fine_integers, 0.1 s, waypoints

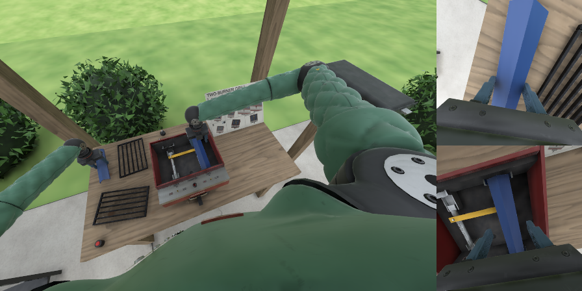R 624 -100 208, 0 0 -100, -1 -100 0, 72. L 800 521 42, 0 0 -100, 17 -98 0, 56. Base. Head -21 56. Camera 134 -23 892, 52 -21 -83, -36 -93 1
62448,-9993,20754,-31402,180,13,7173,79968,52106,4171,31293,2728,25,5574,0,0,0,-3723,9692

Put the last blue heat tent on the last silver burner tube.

62315,-9976,20730,-31440,-47,9,7173,79469,50685,6695,31276,2660,87,4573,28,20,-1,-3706,9681
